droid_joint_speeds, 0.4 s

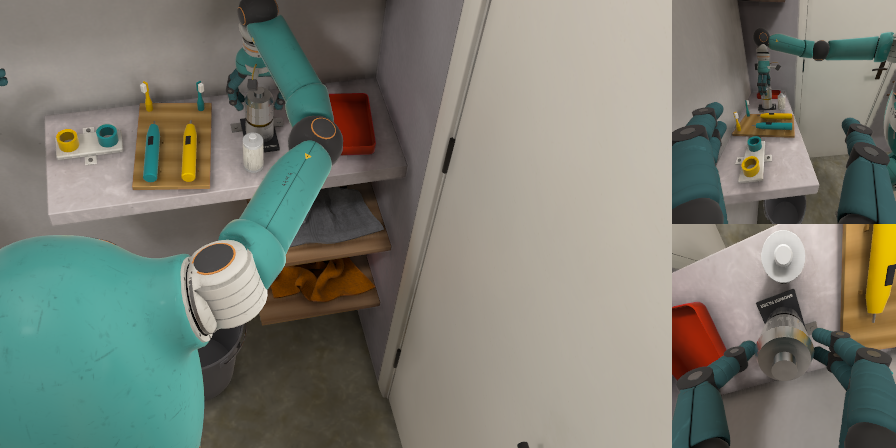R joints 91 49 -52 58 -102 101 121, 623 -266 103, 0 0 -100, 8 100 0, 61, tips 0 -40 145, 12 39 146, -12 39 146. L joints 40 39 16 95 -62 88 -147, 481 208 214, 10 -99 -7, -99 -9 -6, 126, tips 0 75 145, 12 -74 147, -12 -74 147. Torso joints 453. Base. Camera -618 -320 1357, 60 -6 -80, -2 -100 6

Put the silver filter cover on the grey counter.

[-0.02, -0.02, 0.07, -0.01, -0.06, 0.04, 1.81, 0.58, 0.000, 0.014, 0.001, 0.000, -0.015, 0.001, 0.000, -0.014, 0.001, 0.00, 0.00, 0.00, 0.00, 0.00, 0.00, 0.00, 0.00, 0.000, 0.000, 0.000, 0.000, 0.000, 0.000, 0.000, 0.000, 0.000, 0.000, 0.000, 0.000, 0.000]
